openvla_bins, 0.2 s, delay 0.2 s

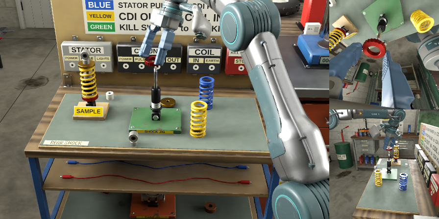R -20 -148 1252, -27 94 19, 71 33 -62, 54. Base. Camera 777, 0 -85 -52

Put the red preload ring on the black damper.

130 133 132 128 128 128 126 128 128 128
